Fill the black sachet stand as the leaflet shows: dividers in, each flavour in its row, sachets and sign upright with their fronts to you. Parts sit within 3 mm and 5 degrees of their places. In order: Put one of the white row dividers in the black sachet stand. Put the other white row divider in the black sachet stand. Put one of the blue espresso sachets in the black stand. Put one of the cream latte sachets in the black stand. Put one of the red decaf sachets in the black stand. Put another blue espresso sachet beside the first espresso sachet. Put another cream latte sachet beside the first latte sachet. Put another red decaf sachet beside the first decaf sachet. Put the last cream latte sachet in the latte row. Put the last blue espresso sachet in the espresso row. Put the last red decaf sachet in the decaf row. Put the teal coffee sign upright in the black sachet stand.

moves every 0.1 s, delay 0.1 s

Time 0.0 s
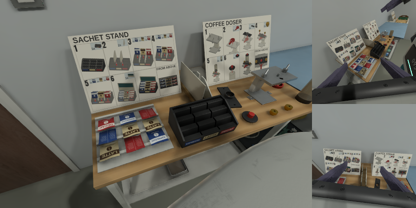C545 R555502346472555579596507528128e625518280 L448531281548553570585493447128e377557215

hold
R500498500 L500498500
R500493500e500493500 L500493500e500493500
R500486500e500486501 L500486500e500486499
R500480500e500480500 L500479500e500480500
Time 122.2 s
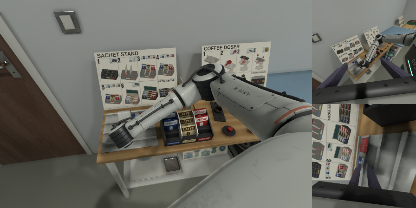C545 R467639365490567574509575434022e538560335 L448531281548553570585493447128e376557215

R499495509
R498491509
R498491509
R499493508
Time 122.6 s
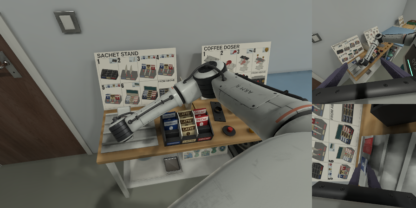C545 R466637369489567574509574434022e539559336 L448531281548553570585493447128e376557215

R499496507
R500498504
hold
R500500500
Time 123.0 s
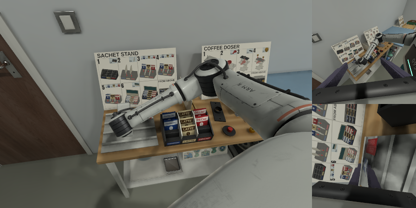C545 R466635372490567574509575434022e539557336 L448531281548553570585493447128e377557215

R499500500500499500484
hold
R500500500500500500500
hold
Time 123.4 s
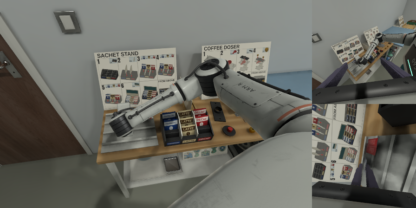C545 R466635372489567574510575434004e540557337 L448531281548553570585493447128e376557215

R500500500500500500497
hold
R500501499500500500505
hold
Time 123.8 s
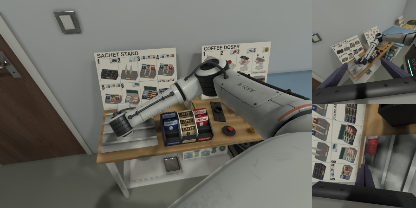C545 R466635372489567574510575434001e539557337 L448531281548553570585493447128e376557215

R500500500
hold
hold
hold
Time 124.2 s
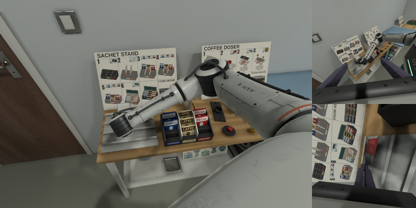C545 R466635371489567574510575434003e539557336 L448531281548553570585493447128e376557215

hold
R500497497
R501493493
R504488487499502502500
R507483483496505505500
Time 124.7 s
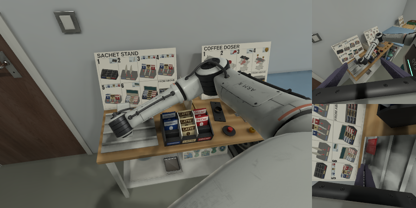C545 R466633369489567574509574434003e540557337 L448531281548553570585493447128e377557215

R512482485492514512500e515493504
R517482488487523519500e524495504
R521482490484528523500e530500502
R523482491483532524500e531500501
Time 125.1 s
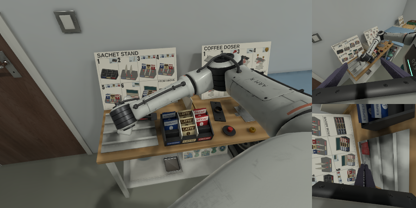C545 R472624363490575565475562425003e547554338 L448531281548553570585493447128e377557215

R523482492483535523500e528499500
R522482491483536521500e526499499
R523482491483537519500
R523482491483538517500
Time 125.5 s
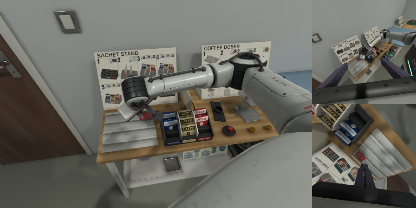C545 R483616358493587548422525443003e560554338 L448531281548553570585493447128e377556215

R523482491483540514500
R523483490484541512500
R523484490485541510500e515494498
R523486490485541508500
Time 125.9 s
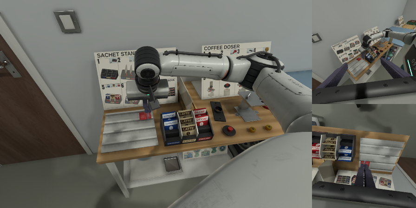C545 R493608354496596529400497498003e569554337 L448531281548553570585493447128e377556215

R522488491485542506500
R523492491485543504500
R523494490486543502500
R523496490487543499500
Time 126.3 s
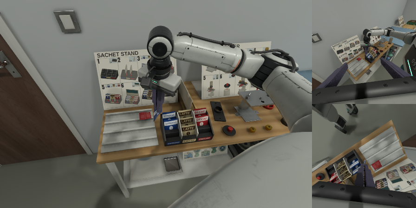C545 R503603349499600507421495561003e576552335 L448531281548553570585493447128e377556215

R522499491487541497500
R520502491488538496500e511498496
R518507492491530496500
R515511494494521496500
